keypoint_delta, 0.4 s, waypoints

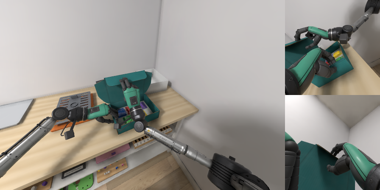R -99 277 432, -42 3 90, -1 -100 2, 41, tips 15 24 125, 24 80 123, 7 81 125, -10 40 63, -22 39 56. L -146 416 319, 41 89 21, -79 47 -40, 7, tips 15 -36 124, 23 -58 125, 6 -58 125, -10 -43 56, -22 -42 51. Base. Head -6 30. Camera 480, 1 61 79, 100 -1 0

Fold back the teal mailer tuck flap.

R504487489499493500499513501t500500500i501489502m501490500r500500502l500500503 L500500500506497503494504497t501491498i499505498m500505498r500500500l500500500 B500500500 E500500
